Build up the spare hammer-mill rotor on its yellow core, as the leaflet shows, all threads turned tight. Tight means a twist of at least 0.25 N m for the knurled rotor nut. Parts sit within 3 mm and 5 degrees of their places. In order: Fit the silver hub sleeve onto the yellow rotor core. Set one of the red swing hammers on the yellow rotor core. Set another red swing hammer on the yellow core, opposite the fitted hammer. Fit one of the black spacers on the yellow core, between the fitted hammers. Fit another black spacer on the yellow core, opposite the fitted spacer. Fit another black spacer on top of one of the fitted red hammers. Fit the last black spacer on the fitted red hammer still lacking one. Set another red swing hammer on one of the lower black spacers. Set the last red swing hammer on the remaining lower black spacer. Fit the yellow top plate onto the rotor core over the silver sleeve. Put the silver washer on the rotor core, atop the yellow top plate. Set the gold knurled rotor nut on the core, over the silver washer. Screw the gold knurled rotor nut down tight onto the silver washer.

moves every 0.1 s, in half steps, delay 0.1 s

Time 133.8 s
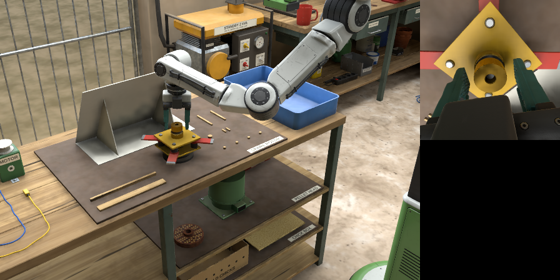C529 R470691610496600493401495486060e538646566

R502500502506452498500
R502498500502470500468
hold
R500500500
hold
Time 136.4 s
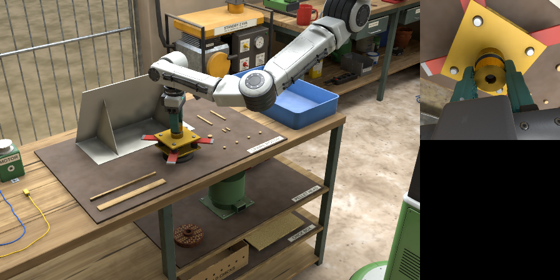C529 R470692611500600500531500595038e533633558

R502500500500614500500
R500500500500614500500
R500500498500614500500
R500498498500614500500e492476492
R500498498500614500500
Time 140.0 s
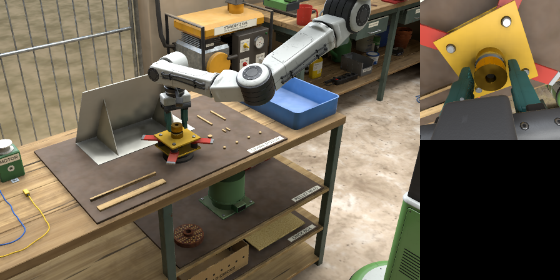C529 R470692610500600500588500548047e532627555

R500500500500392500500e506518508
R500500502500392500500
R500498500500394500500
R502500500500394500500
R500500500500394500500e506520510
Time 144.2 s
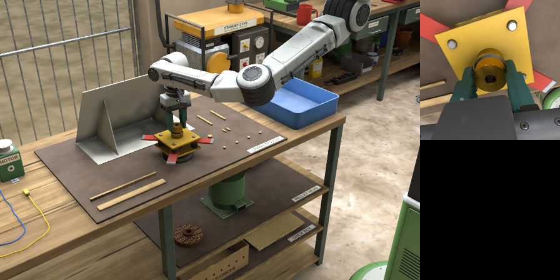C529 R470692611500600500590500543039e531628556

R502498498500612498500
R500498498500612500500
R500498498500614500500e492478496
R500498498500614500500
R500498498500612500500
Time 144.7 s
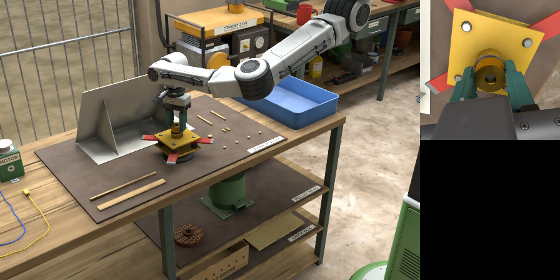C529 R470692611500600500578500437039e529621554

R500498498500612500500
R500498498500614500500e490478500
R500498498500608500500
R500498498500582500500
R500498500500554500500
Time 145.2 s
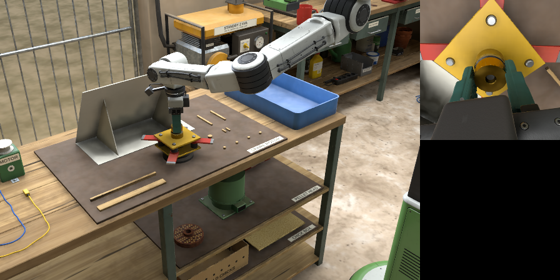C529 R470692611500600500499500400039e528618554

R500498500500528500500
hold
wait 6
R500496498500500500510
R500496498500500500508
hold
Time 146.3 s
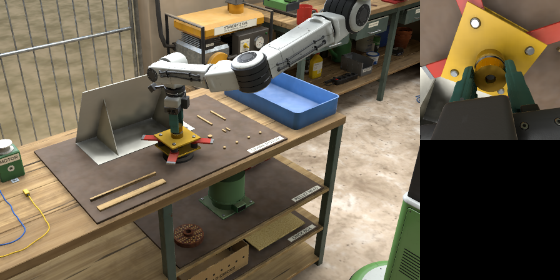C529 R470692611500600500474500403039e528617554

hold
R500498500
hold
R502500502500492500500
R502500500500476500500
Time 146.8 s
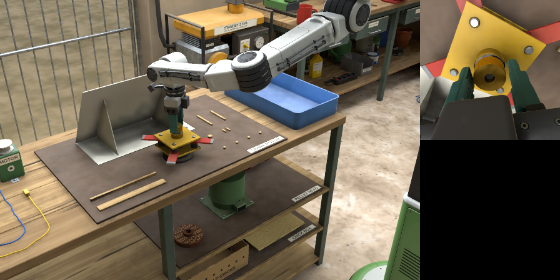C529 R470692610500600500475500403047e528617554

R500500500500448500500
R500500500500418500500e502508502
R500500500500396500500
R500500500500388500500
R502500500498386500500e504514502
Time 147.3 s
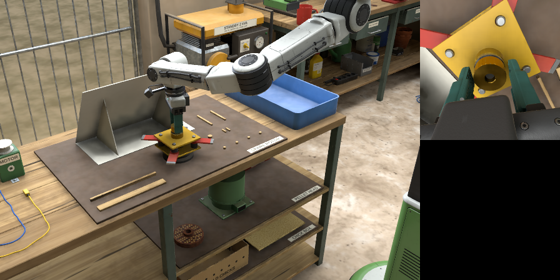C529 R470692610500600501538500408047e529619554

R500498500498388500500
R500498500500388500500
R500500500500386500500
R500500500500386500500e506516504
R502500500500388500500
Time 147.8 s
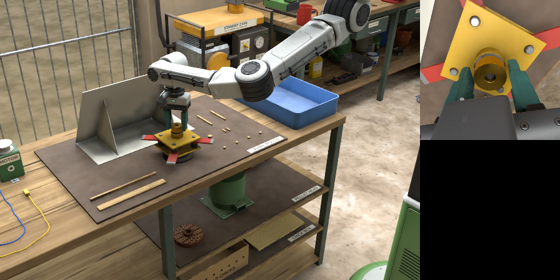C529 R470692610500600500599500485047e530624555

R500498500500388500500
R500500500500386500500e506520506
R500500500500386500500
R502500500500386500500
R500498500498388500500
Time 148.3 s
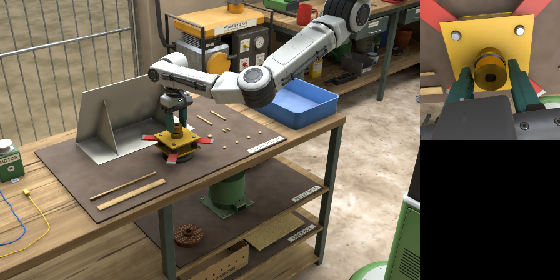C529 R470692610500600500565500576047e532629556

R500498502498388500500e506520510
R500500502500388500500
R500500500500386500500
R500500500500386500500e510524510
R500500500500388500500
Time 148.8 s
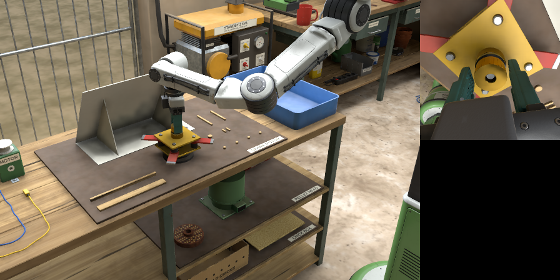C529 R470692610500600500469500595047e535636559

R502500500500388500500
R502498500500386500500e510524514
R502498500500386500500
R500500500500388500500
R500500500498404500500e508520516
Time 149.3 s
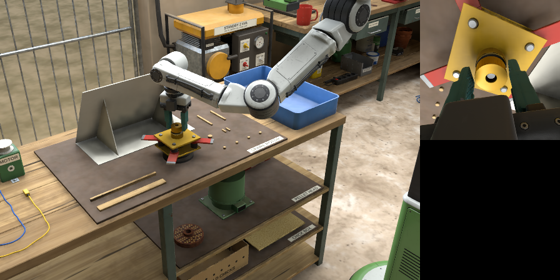C529 R470692610500600500403500523047e537642562

R500500500498432500500
R500500500500462502500
R500500500500484500500
R500498500500496500500
hold
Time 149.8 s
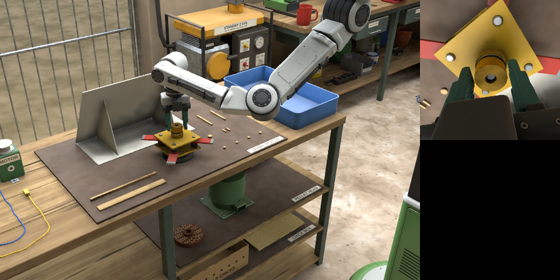C529 R470692610500600500402500479047e539646565

R500500500500500500481
hold
hold
hold
hold
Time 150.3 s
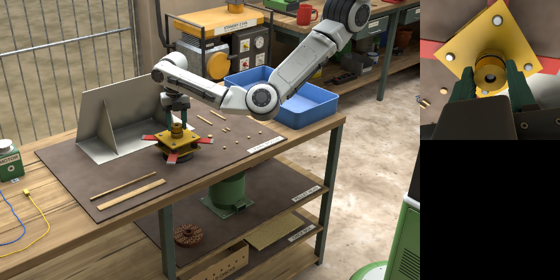C529 R470692610500600500402500479040e538646566

hold
R502500500500510500500
R502500500500524500500
R500500500500550500500
R500500500500582500500e492478482
